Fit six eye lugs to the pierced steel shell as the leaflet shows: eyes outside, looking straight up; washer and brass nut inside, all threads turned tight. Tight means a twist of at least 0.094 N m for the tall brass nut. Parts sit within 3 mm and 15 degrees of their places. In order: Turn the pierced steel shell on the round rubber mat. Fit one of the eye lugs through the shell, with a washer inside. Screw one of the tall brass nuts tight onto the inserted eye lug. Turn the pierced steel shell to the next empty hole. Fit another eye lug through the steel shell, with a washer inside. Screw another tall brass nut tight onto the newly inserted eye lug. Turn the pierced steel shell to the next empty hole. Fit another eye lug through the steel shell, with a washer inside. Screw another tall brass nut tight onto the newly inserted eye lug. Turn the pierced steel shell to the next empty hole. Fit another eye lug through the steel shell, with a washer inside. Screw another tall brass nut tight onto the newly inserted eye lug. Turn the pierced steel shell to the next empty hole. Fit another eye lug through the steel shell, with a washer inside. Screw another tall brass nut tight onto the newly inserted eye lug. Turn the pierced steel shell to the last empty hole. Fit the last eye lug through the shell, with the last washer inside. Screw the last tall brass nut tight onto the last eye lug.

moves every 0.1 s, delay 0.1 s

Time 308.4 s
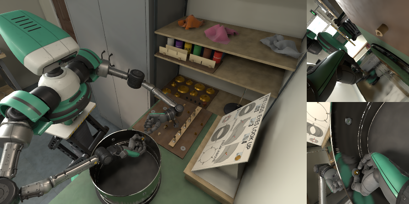C542 R486680378545500589552581474010t517529606i518565608m507543574r490540566l479539559e385639295 L493679387454500411587477455000t515461624i517447625m507455562r490457556l478458551e473650466

R500500500498500497500t500502500i500497499
R500500500497500495500t500505500i500494499 L500500501499500499500
R500501500497500495500 L500500501499500498500
R500501501498500496500i501495500
R500500501499500497500t500502500i500495500 L501499501499500499500
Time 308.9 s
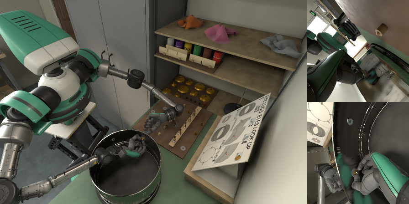C542 R486680378545500589556577471004t517533606i518560608m507543574r490540566l479539559e384641295 L493679387454500411586476456000t515461624i517447625m507455562r490457556l478458551e473650467

Rt500497500 L501500501499500498500
Rt500499499i500499499e498505501 L500500501496500493500
Rt501503498i501497498m500500498r500500498l500501498 L500500501493500487500
R500500501500500501500t501507497i501494496m500500497r500500497l501500497 L500499501489500480500e503492523
Rm500500497l501500497 L500499501486500474500
